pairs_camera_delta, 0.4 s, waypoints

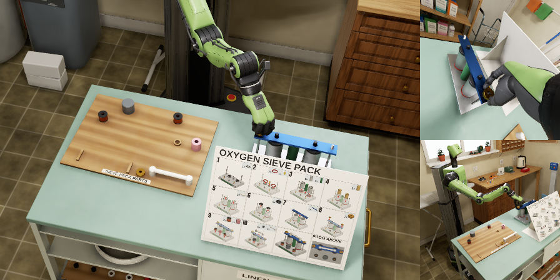R 157 -31 1773, -4 63 78, 50 69 -53, 7, tips 3 31 125, 28 61 126, 7 45 70, -10 42 62. Base. Camera 1500, 4 -63 -78

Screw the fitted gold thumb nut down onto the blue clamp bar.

position x=+0 y=+0 z=+0 rotation rx=+0.0 ry=+0.0 rz=+0.1 grip=+4 thumb thumb_x=-4 thumb_y=-3 thumb_z=+0 index index_x=+3 index_y=+4 index_z=+0 middle middle_x=+0 middle_y=+0 middle_z=-1 ring ring_x=+0 ring_y=+0 ring_z=+0 | base forward=+0 left=+0 turn_left=+0.0
